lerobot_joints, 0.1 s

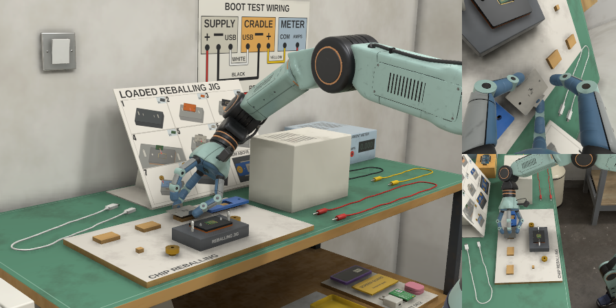R joints 27 67 46 50 76 -58, 649 -143 47, 22 67 -71, 93 6 35, 52, tips 0 -35 147, 25 14 145, -31 20 147. Torso joints 287. Camera -38 959 445, 45 -87 -22, -88 -47 2
{"j1.pos": 26.7, "j2.pos": 67.4, "j3.pos": 45.9, "j4.pos": 49.5, "j5.pos": 76.0, "j6.pos": -57.9, "grip.pos": 36, "thumb_x.pos": 0.0, "thumb_y.pos": -35.5, "thumb_z.pos": 146.7, "index_x.pos": 25.4, "index_y.pos": 14.2, "index_z.pos": 145.3, "middle_x.pos": -31.1, "middle_y.pos": 20.1, "middle_z.pos": 146.9, "t1.pos": 287.4}

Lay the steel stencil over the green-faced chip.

{"j1.pos": 26.7, "j2.pos": 63.8, "j3.pos": 49.8, "j4.pos": 49.5, "j5.pos": 75.8, "j6.pos": -58.1, "grip.pos": 26, "thumb_x.pos": 0.0, "thumb_y.pos": -29.9, "thumb_z.pos": 145.5, "index_x.pos": 25.2, "index_y.pos": 14.0, "index_z.pos": 145.3, "middle_x.pos": -25.8, "middle_y.pos": 13.0, "middle_z.pos": 145.5, "t1.pos": 287.4}
